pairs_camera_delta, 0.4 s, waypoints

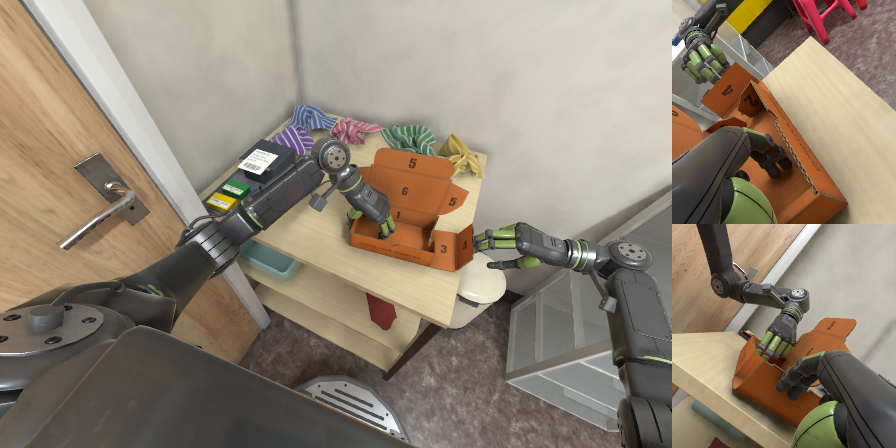R 339 73 586, -62 28 73, -70 -62 -36, 57, tips 15 11 125, 24 84 125, 6 84 126, -10 40 67, -21 39 60. L 78 19 646, 0 56 83, -92 -33 22, 61, tips 16 -6 124, 24 -82 125, 6 -81 125, -10 -40 65, -21 -39 58. Base. Camera 1335, 0 -62 -78

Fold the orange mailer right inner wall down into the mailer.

R: position x=+0 y=+0 z=+1 rotation rx=-0.1 ry=+0.0 rz=+0.0 grip=+1 thumb thumb_x=+0 thumb_y=-1 thumb_z=+0 index index_x=+0 index_y=-1 index_z=+0 middle middle_x=+1 middle_y=+2 middle_z=+0 ring ring_x=+0 ring_y=+0 ring_z=+0 little little_x=+0 little_y=+0 little_z=+0 | L: position x=+3 y=+1 z=+0 rotation rx=+0.1 ry=+0.0 rz=+0.1 grip=-19 thumb thumb_x=+0 thumb_y=-12 thumb_z=+0 index index_x=+0 index_y=+6 index_z=+0 middle middle_x=+0 middle_y=+4 middle_z=-1 ring ring_x=+0 ring_y=+0 ring_z=-4 little little_x=+1 little_y=-1 little_z=-4 | base forward=+0 left=+0 turn_left=+0.0
